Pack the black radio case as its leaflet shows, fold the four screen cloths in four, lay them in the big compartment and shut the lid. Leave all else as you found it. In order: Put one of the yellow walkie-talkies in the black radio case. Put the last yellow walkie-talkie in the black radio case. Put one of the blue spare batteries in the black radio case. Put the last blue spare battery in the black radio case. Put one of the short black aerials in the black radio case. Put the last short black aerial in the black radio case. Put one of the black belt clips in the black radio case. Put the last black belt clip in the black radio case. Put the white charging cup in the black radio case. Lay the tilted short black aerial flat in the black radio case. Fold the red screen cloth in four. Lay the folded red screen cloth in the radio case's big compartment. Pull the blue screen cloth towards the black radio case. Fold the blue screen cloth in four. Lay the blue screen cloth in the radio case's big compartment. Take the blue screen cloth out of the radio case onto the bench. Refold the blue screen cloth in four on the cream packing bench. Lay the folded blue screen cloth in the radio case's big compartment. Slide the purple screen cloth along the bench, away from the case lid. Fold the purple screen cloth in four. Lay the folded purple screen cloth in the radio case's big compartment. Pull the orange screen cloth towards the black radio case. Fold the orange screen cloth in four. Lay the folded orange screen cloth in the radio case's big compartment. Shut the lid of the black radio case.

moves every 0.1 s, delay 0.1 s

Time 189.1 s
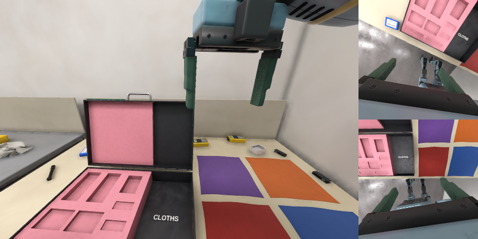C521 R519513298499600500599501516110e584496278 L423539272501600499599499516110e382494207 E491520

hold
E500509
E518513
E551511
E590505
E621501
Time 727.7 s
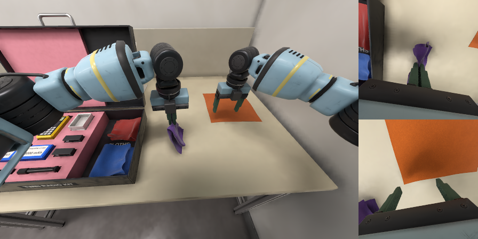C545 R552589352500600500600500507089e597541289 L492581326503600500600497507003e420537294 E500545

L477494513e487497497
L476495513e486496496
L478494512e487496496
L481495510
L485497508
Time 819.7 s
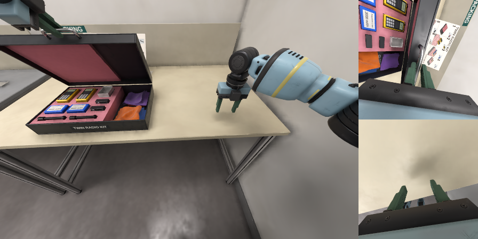C545 R552589352500600500600500498061e597542289 L402521369495570571495429570014e379521268 E500545

L501503496
L501507491
L501511487499500500500
L502513484
L502515483
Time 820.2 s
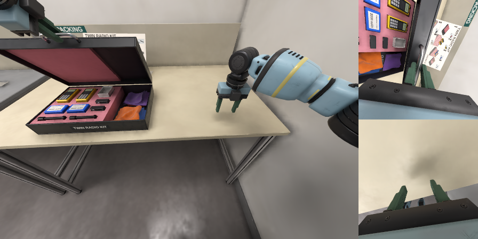C545 R552589352500600500600500498061e597542289 L403525363495571570495429571014e375524265 E500545

L501516482
L501517481499500500500
L501517482
L501517483
L501518483499500500500
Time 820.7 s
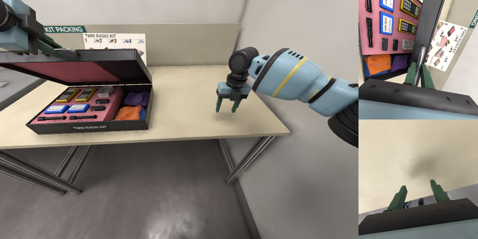C545 R552589352500600500600500498061e597542289 L403533354495571570495430571014e368529258 E500545

L501519483
L501519484
L501519485499500500500e491505485
L501519485
L501520486
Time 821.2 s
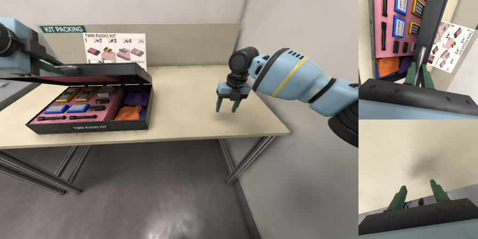C545 R552589352500600500600500498061e597542289 L404543345495572569495431572014e363532250 E500545

L501521487
L501521488499500500500
L501521488
L501521489
L501522490
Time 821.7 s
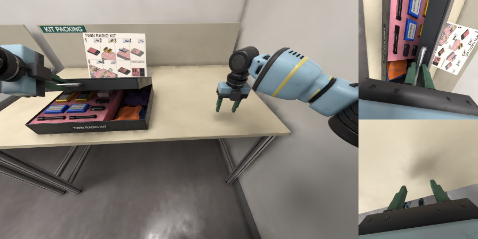C545 R552589352500600500600500498061e597542289 L405555338495573568495431573014e360537243 E500545

L501522490
L501523491499500500500
L501523492
L500522493
L500521494
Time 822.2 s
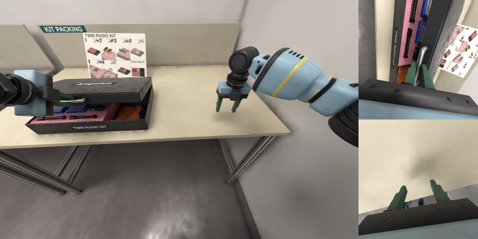C545 R552589352500600500600500498061e597542289 L405567333495573568495432573014e357540238 E500545

L500519495
L500515497499500500500
L500510498
L500505499
hold
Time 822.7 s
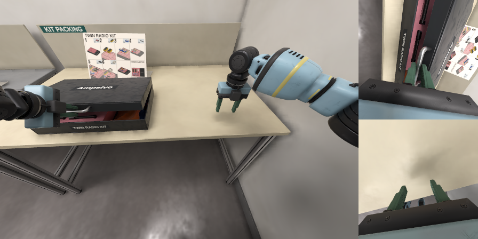C545 R552589352500600500600500498061e597542289 L405574331495574567495433574014e357542236 E500545

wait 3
L500501500
L500503500
L500505500
L500505499
L500506499
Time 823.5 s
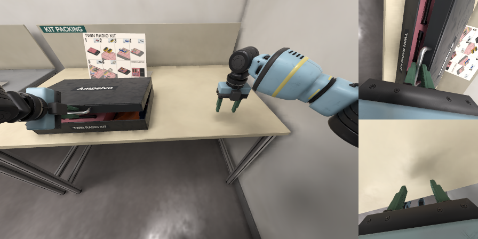C545 R552589352500600500600500498061e597542289 L405576330495574567495433574014e357543236 E500545

L500506500
L500505500
L500505500e500497500
L500506500
L500505500
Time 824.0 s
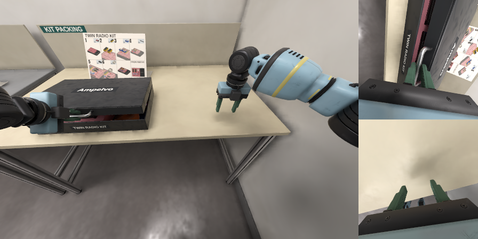C545 R552589352500600500600500498061e597542289 L405579330495574567495433574014e357543235 E500545

L500506500
L500505500
L500505500
L500506500
L500506500
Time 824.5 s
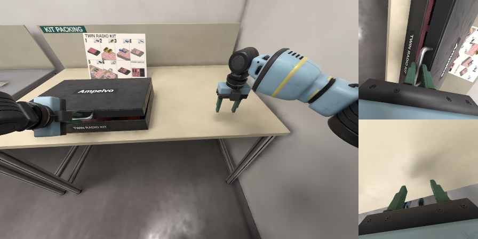C545 R552589352500600500600500498061e597542289 L405583329495574567495433574014e356543235 E500545

L500505500
L500505500
L500505500
L500505500
L500505500
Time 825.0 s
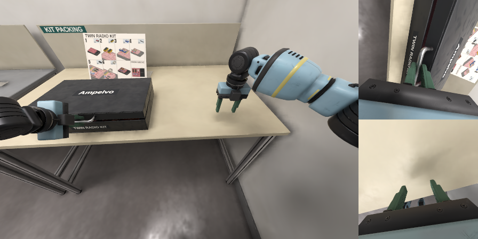C545 R552589352500600500600500498061e597542289 L405586329495574567495433574014e356544234 E500545

L500505501
L500505501
L500506501
L500506500
L500499500
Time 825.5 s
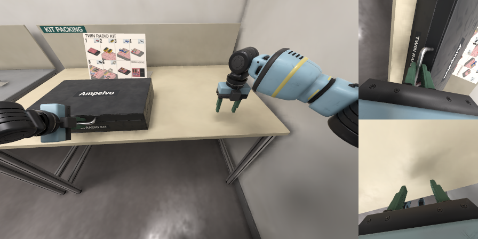C545 R552589352500600500600500498061e597542289 L405589329495574567495433574014e356545234 E500545

hold
hold
hold
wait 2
L500500499500500500506
L500500498
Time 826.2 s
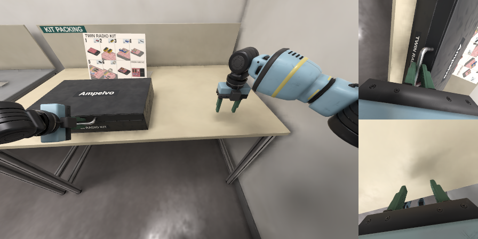C545 R552589352500600500600500498061e597542289 L405588329495574567495433574015e356545234 E500545

L500499498
hold
L500498498
L500496496500500500503
L500491492
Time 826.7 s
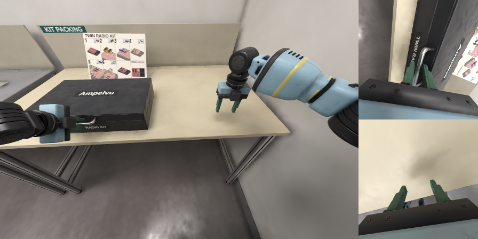C545 R552589352500600500600500498061e597542289 L405587328495574567495433574023e356544233 E500545

L501487489
L501485488
L501485488499500500510
L501483489498500500500
L501483491497500500510
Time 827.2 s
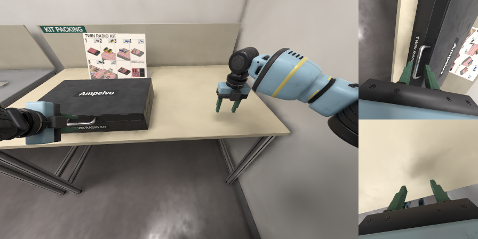C545 R552589352500600500600500498061e597542289 L406580322495574567495433574033e355543229 E500545

L501482492496500500500
L502482493495501500509
L502481493495500499500
L501481493495500499509
L502481494496500500500
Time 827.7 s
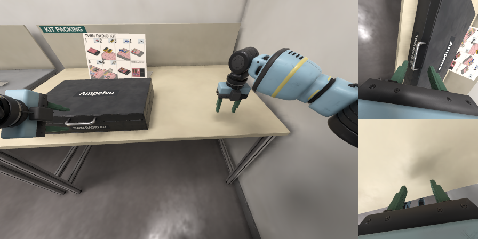C545 R552589352500600500600500498061e597542289 L406570318496579561495439579059e355540230 E500545

L503481495496500500509
L503481495496500500500
L502481495497500500507
L502482496497500500500
L502485496497500500503
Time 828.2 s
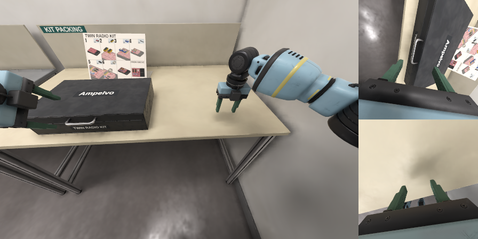C545 R552589352500600500600500498061e597542289 L408559315496583555495445583077e357538234 E500545

L502488497498500500500
L501492498
L500495499
L500498500
hold
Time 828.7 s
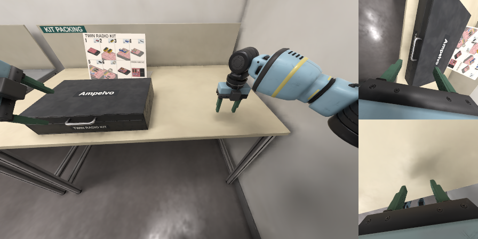C545 R552589352500600500600500498061e597542289 L408554314496585553495447584080e357537236 E500545

hold
hold
hold
hold
hold
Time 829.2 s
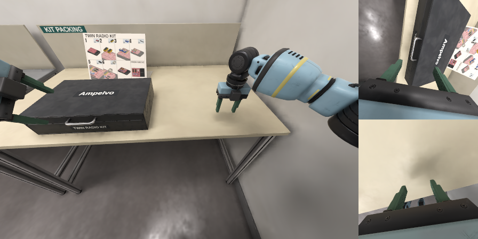C545 R552589352500600500600500498061e597542289 L408554314496585553495447584080e357537236 E500545

hold
hold
hold
hold
hold
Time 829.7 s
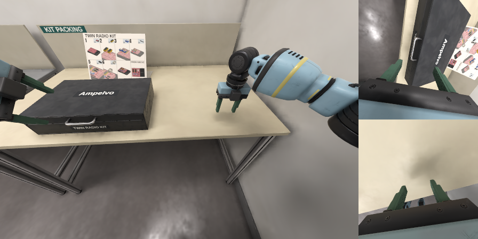C545 R552589352500600500600500498061e597542289 L408554314496585553495447584080e357537236 E500545

done
